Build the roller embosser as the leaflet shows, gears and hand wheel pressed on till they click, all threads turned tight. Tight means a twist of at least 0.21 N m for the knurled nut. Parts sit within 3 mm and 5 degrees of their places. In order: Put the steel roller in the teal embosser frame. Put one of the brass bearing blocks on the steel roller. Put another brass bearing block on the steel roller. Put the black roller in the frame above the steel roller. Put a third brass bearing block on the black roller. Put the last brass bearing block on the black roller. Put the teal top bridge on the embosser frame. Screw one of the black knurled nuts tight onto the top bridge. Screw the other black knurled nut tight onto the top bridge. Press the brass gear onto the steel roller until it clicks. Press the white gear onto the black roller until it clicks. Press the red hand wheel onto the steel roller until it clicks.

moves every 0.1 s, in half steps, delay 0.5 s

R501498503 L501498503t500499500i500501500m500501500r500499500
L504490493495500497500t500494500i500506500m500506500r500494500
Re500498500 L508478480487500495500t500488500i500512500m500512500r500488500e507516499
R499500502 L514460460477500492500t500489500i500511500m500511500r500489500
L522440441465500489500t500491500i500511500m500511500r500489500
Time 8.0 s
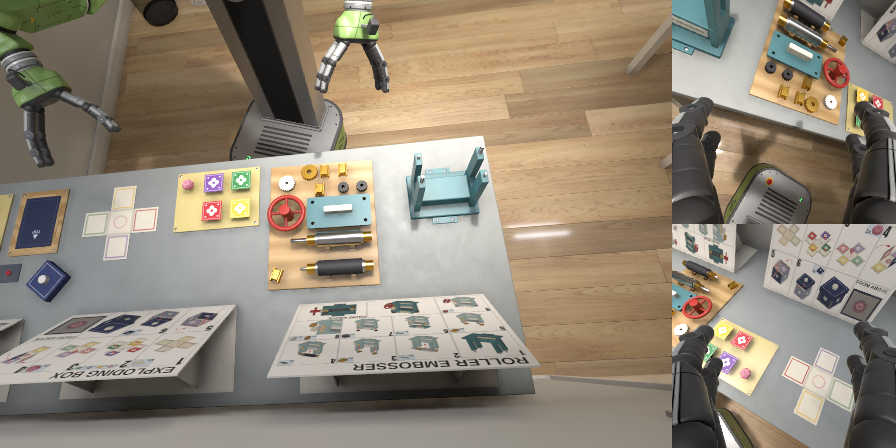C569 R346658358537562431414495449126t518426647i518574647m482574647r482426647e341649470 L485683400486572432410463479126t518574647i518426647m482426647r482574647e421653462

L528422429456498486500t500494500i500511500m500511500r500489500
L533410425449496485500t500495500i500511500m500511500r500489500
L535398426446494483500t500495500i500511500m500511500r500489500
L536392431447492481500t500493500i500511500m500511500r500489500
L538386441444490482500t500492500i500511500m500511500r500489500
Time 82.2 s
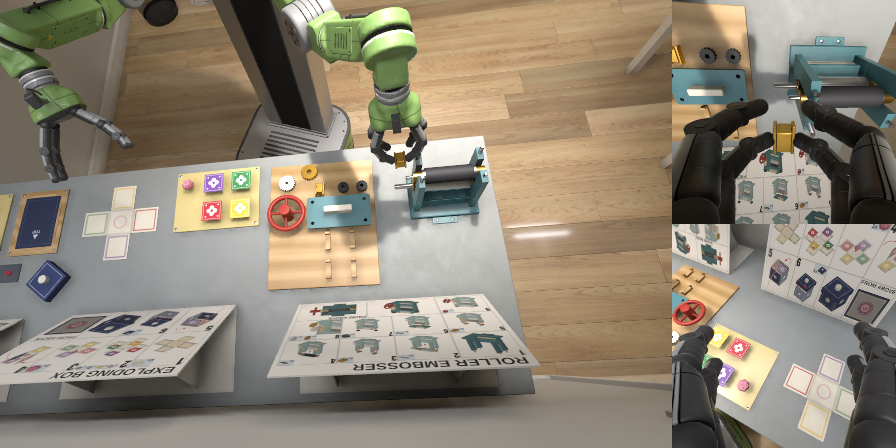C569 R351663352536562430413495451126t518426647i518574647m482574647r482426647e349654464 L511677354509598484600492505029t519523646i518477647m482484646r482517646e467653419

hold
Le496470504
Le497468505
Le497468505
Le497468505
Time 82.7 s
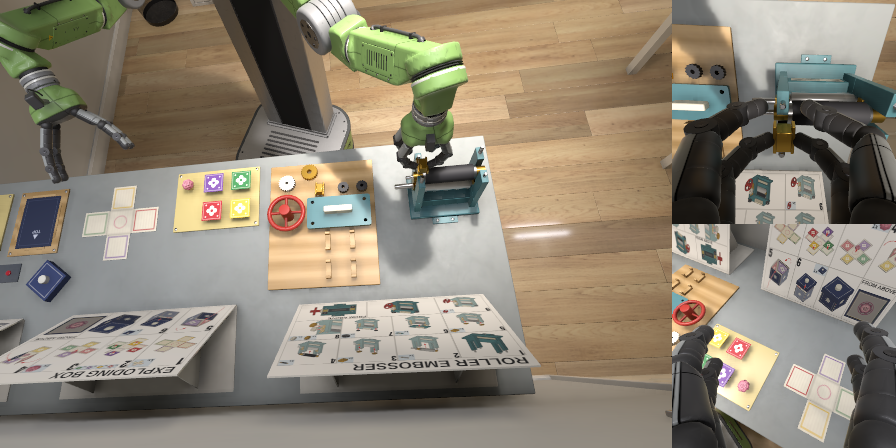C569 R351664352536562430413495451126t518426647i518574647m482574647r482426647e349654464 L520684353500600500600500504029t519523646i518477647m482484646r482517646e475647412

Le497468505
Le497468505
Le497468505
L498496504
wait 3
L496502503508500502500
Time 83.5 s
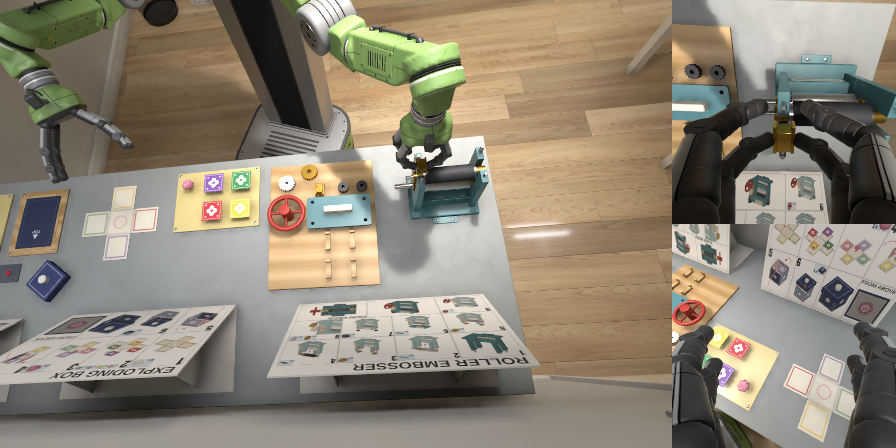C569 R351663352536562430413495451126t518426647i518574647m482574647r482426647e349654464 L519685354500600500600500504029t519523646i518477647m482484646r482517646e475647412

L496506503515500501500
L497506501517500502500
L499506502515500501500
Re500502500 L499506502511500501500e502474487
L498508504503500499500
Re501502498 L498506504487500498500e493508519
L497506505478500500500
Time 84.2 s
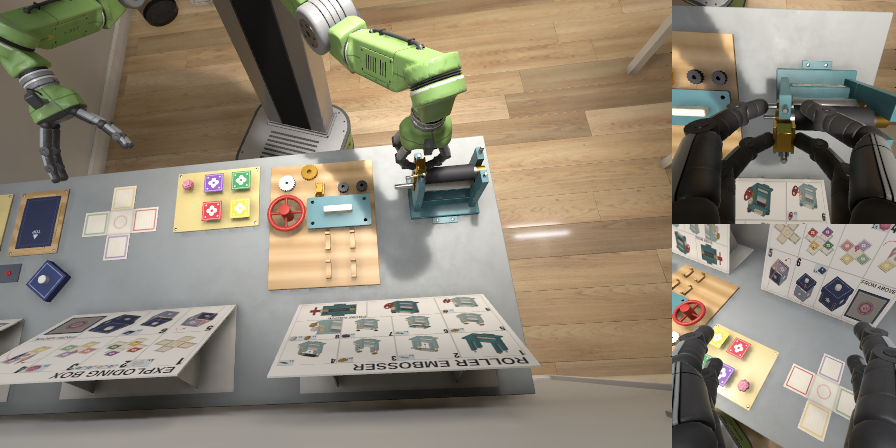C569 R351663352536562430413495451126t518426647i518574647m482574647r482426647e349654464 L519685354500600505600500504029t519523646i518477647m482484646r482517646e475645410

L497502505479500498500
L498504504485500499500
L499508502
L498512504
L496510503500500504500
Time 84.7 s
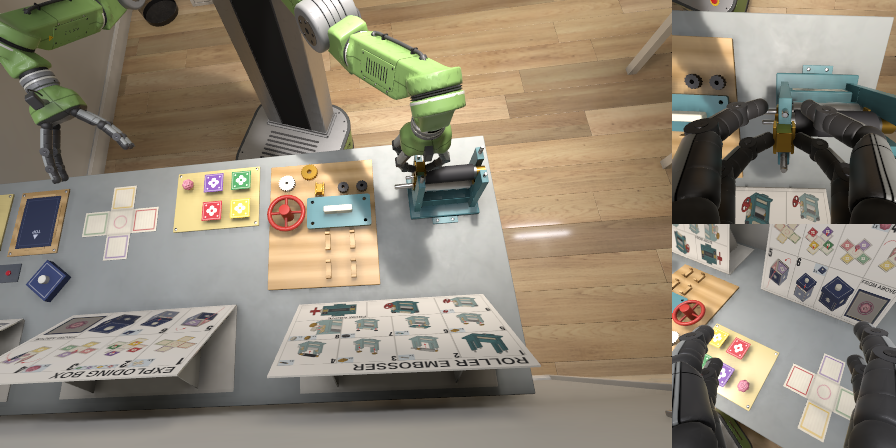C569 R351664352536562430413495451126t518426647i518574647m482574647r482426647e349655464 L519688354499600508600500504029t519523646i518477647m482484646r482517646e475642409

L496506503499500511500
L496502503498500513500
L496504504499500511500
L496504504
L495506502
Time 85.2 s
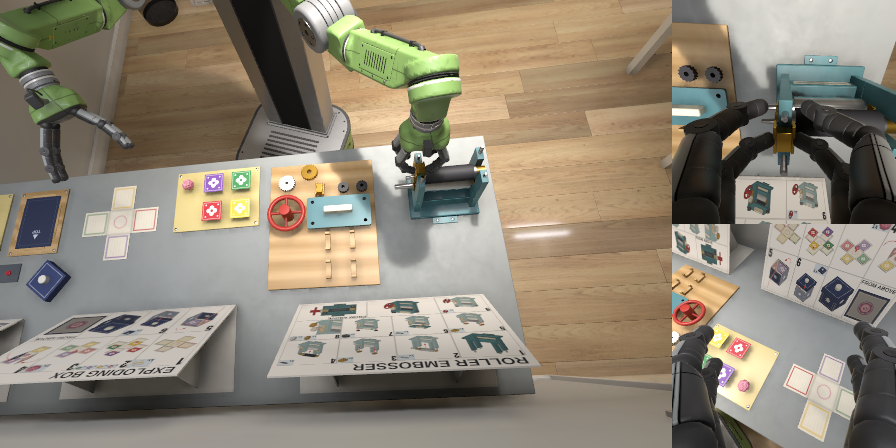C569 R351663352536562430413495451126t518426647i518574647m482574647r482426647e349655464 L519691354499600499600501504029t519523646i518477647m482484645r482517646e474648413

L495506502500502496500
L494506504501502489500
hold
hold
L496504503500500500500
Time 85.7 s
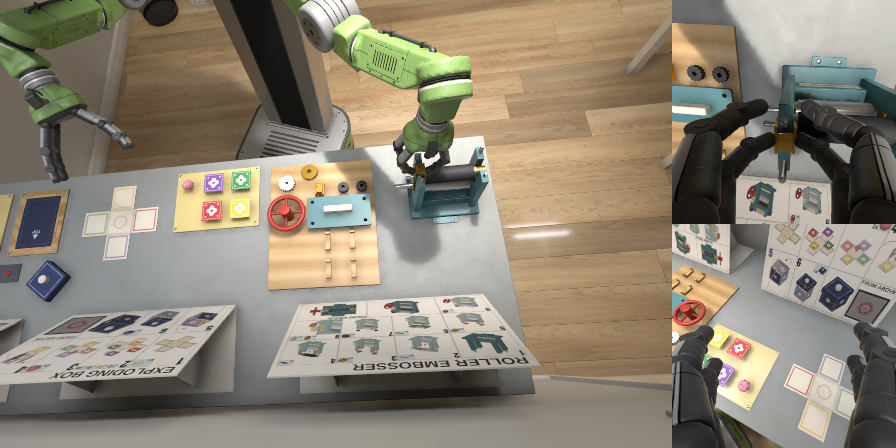C569 R351663352535562430413495451126t518426647i518574647m482574647r482426647e349655464 L519692354492600499600508505029t519523646i518477647m482485645r482518646e476647413

hold
hold
Lm500495499r500503499
Lm500491499r500511500
L496502503m500492498r500511499
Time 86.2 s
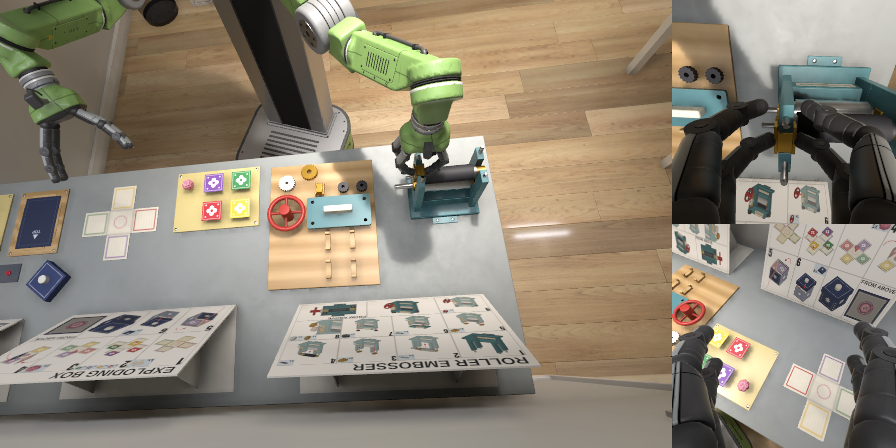C569 R351663352536562430413495451126t518426647i518574647m482574647r482426647e349655464 L519693354497600499600503504029t519523646i518477647m482485645r482518645e474649414

Lm500488499r500513500
Lm500494501r500516501
Lm500497502r500513503
Lm500501501r500504503
Lr500494503
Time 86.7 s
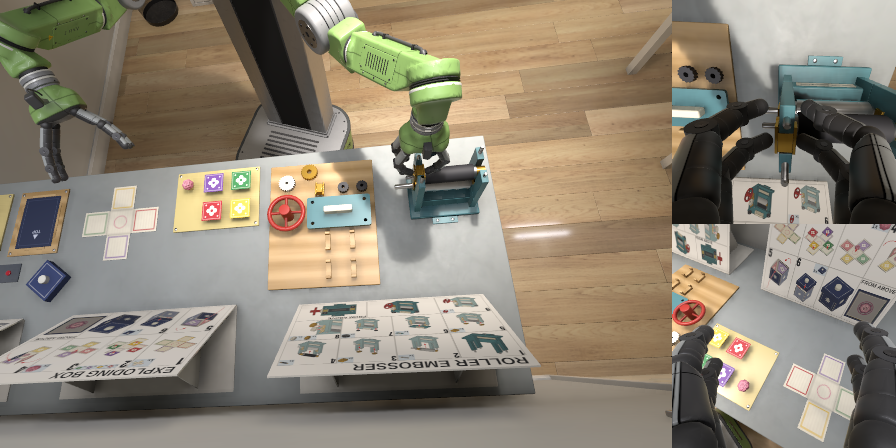C569 R351663352536562430413495451126t518426647i518574647m482574647r482426647e349655464 L519693354497600498600503504029t519523646i518477647m482480644r482521644e474649414

Lm500501500r500492503
Lr500491502
Lr500488500
Lr500485497
Lr500486495
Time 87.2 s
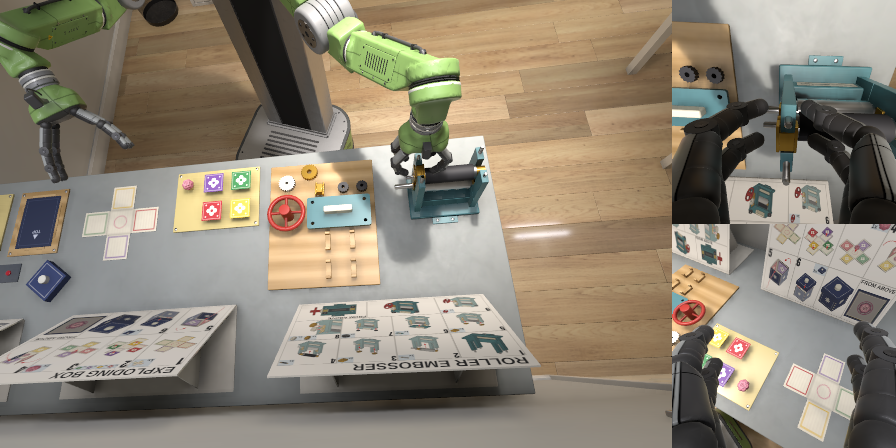C569 R351663352536562430413495451126t518426647i518574647m482574647r482426647e349655464 L518693354498600498600502504029t519523646i518477647m482473645r482532645e474649414

Lr500493496
Lr500501497
Lr500508498
Lr500513500
Lr500518503
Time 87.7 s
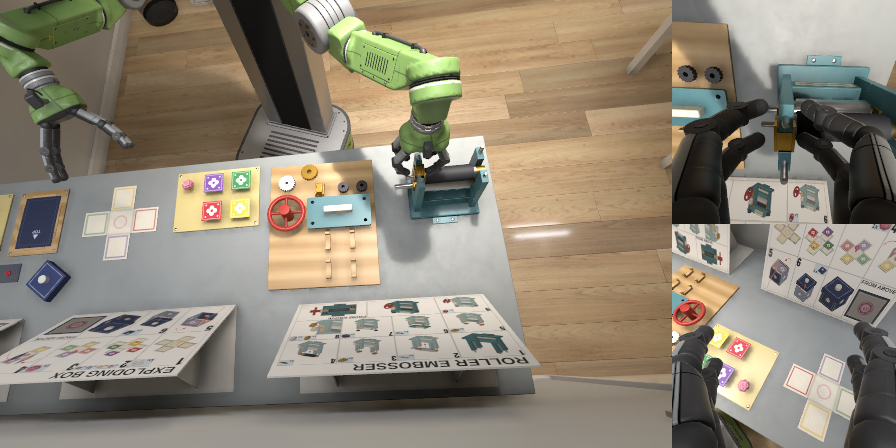C569 R351663352536562430413495451126t518426647i518574647m482574647r482426647e349655464 L519693354498600498600502504029t519523646i518477647m482473645r482519646e474649414

Lr500513503
L501486503r500504503
L501472503r500495503
L501450503r500491502
L499434502m500500501
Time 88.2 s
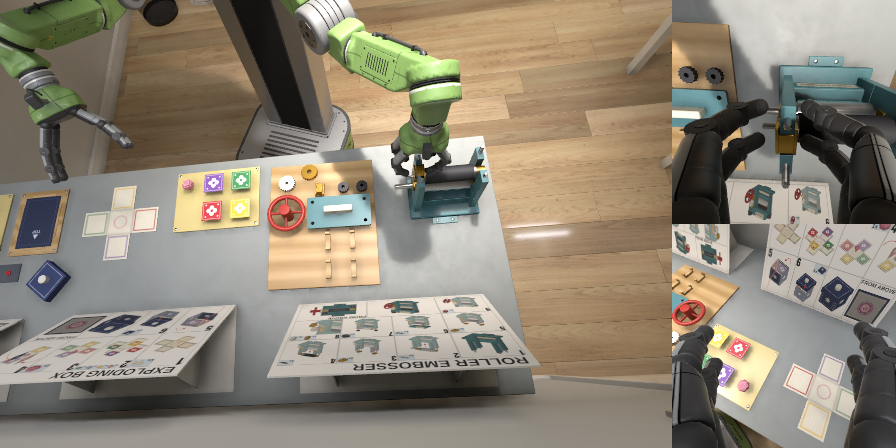C569 R351663352536562430413495451126t518426647i518574647m482574647r482426647e349655464 L518693354497600499600503504029t519523646i518477647m482473645r482527643e474649414

L499426502r500497500
L497430501m500501501
L499444502
L499460502
L500478504
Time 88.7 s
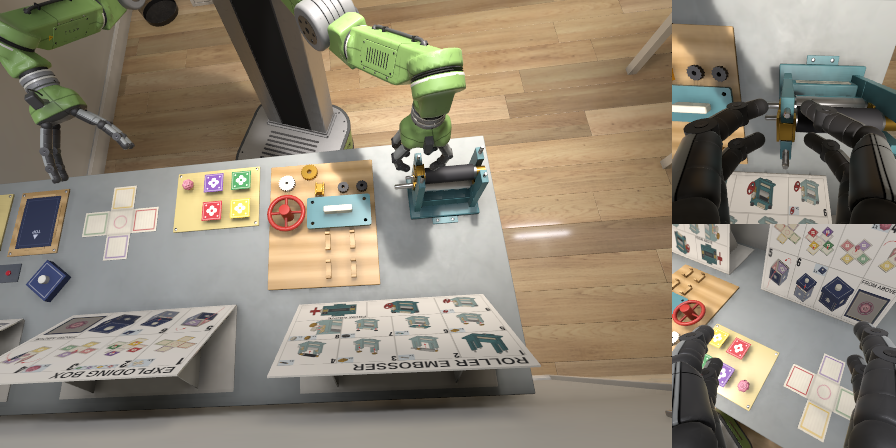C569 R351663352535562430413495451126t518426647i518574647m482574647r482426647e349655464 L519688354497600499600503504029t519523646i518477647m482473645r482529647e474646413

hold
hold
hold
L497498501
Lt500506502i500494502m500494502r500506501
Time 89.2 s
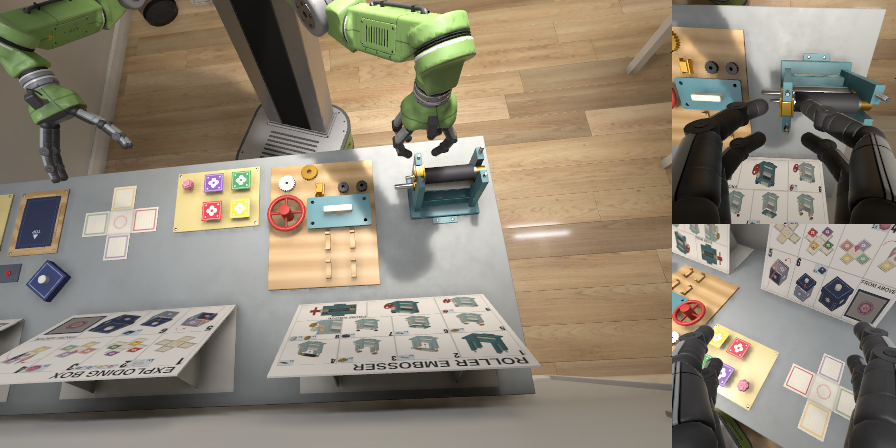C569 R351663352536562430413495451126t518426647i518574647m482574647r482426647e349655464 L519672354497600499600503504029t519523646i518477647m482474646r482526647e475636412

Lt500522505i500478505m500479505r500521504
Lt500535503i500461502m500464502r500536502
Lt500539499i500458498m500461498r500539498
Lt500526497i500470496m500472496r500528496
Lt500517496i500485496
hold
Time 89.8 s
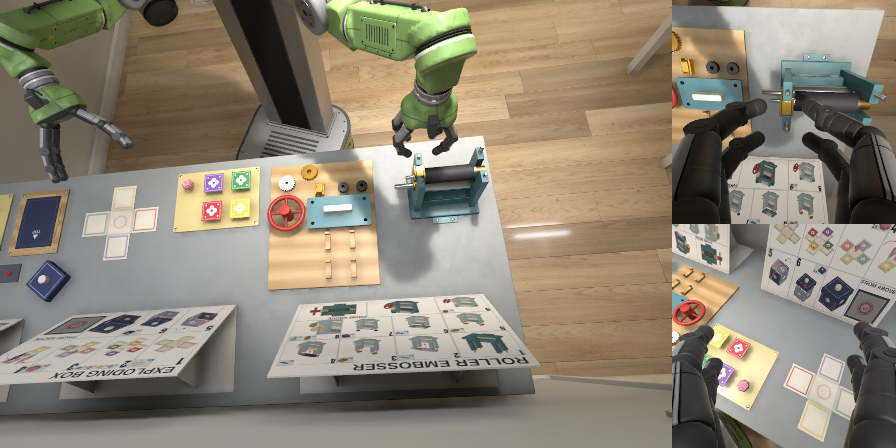C569 R351663352536562430413495451126t518426647i518574647m482574647r482426647e349655464 L519672354497600499600503504037t519527648i518474648m482470648r482530648e476635412

hold
L482502505495500497500t500496500i500501500m500502500r500498500
L462508504489502495500t500487500i500507500m500508500r500492500e469526523
L438516503487502491500t500488500i500512500m500511500r500489500e448534541
Re499498497 L420520500483502489500t500490499i500511499m500510499r500490499e440546549
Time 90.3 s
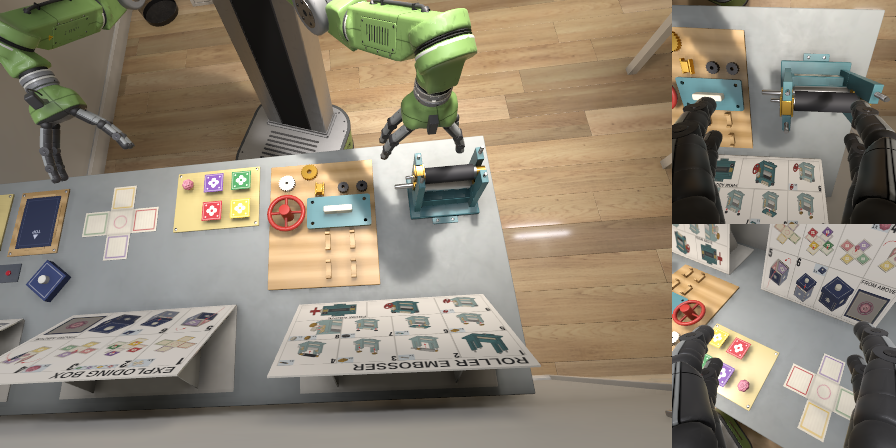C569 R351663352536562430413495451126t518426647i518574647m482574647r482426647e349655464 L519672354497600499600503504126t519571648i518428648m482427647r482573647e476635412

L401528502478502489500t500494499i500510499m500509499r500490499
L391532504478504489500t500495500i500511500m500510500r500490500
L386538510487504494500t500495500i500512500m500511500r500489500
L386544515498504499500t500495500i500513499m500511500r500488500
L392548520512504504500t500493500i500512494m500511497r500489497
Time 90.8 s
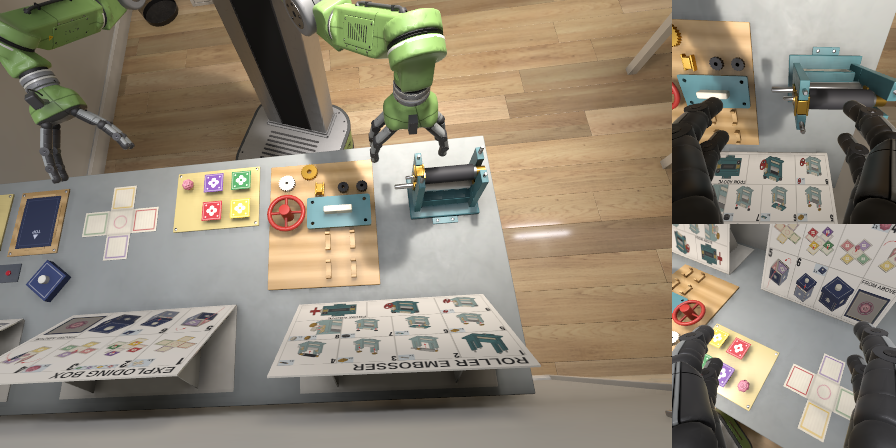C569 R351663352535562430413495451126t518426647i518574647m482574647r482426647e349655464 L510674354502600491600498503110t519562647i518437647m482436647r482564647e469639417

L397554523519504507500t500492500i500513488m500511492r500488491
L407564526520504510500t500492499i500513486m500513486r500487485
L421574525513504509500t500492495i500511490m500512487r500489487
L443576521504504506500t500491492i500509496m500511492r500490493
L464572514494502504500t500491489i500502499m500503497r500497498
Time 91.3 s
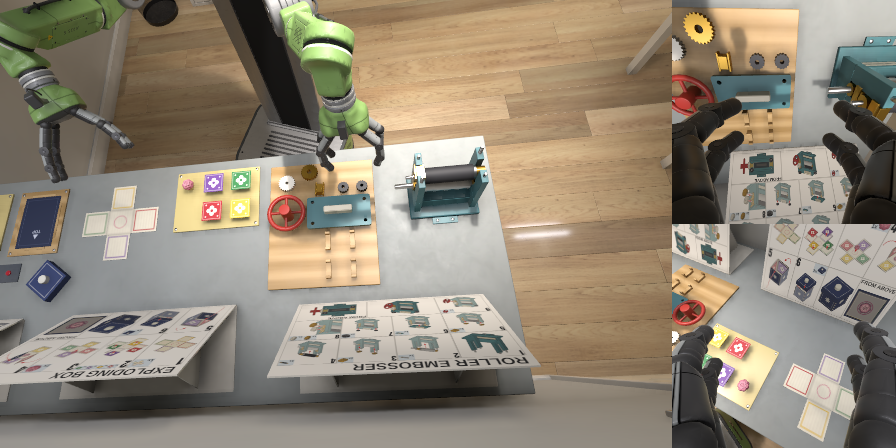C569 R351663352536562430413495451126t518426647i518574647m482574647r482426647e349655464 L482684355508598480600492501082t519553647i518455646m482452647r482547647e453654432

L485558508488500501500t500488489i500503499m500503499r500495499
L496540504488500501500t500490493m500503500
L498520504t500492496i500502500m500503500
L499506502496500500500t500499501i500509497m500509497r500491497
L499498502498500499500t500498499i500501500m500501499r500500501
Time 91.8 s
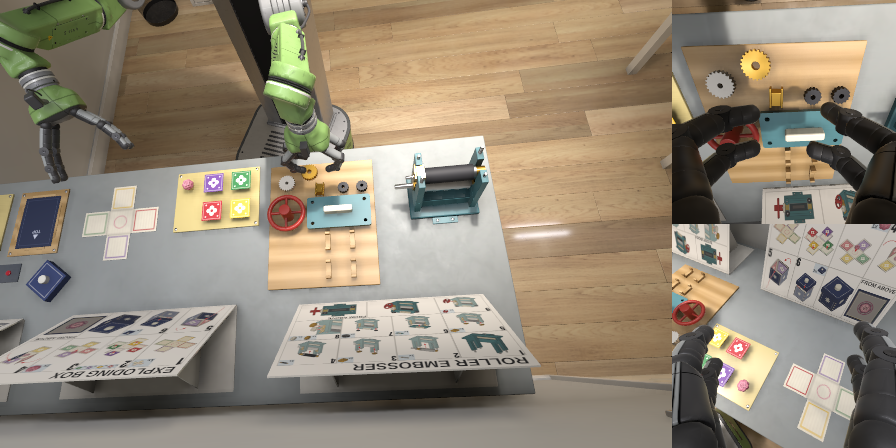C569 R351664352536562430413495451126t518426647i518574647m482574647r482426647e349655464 L461702361503600491600497497049t519539640i518473631m482471631r482528631e448660439

Li500498501m500499501r500502501
Lt500498499m500497501
hold
hold
hold
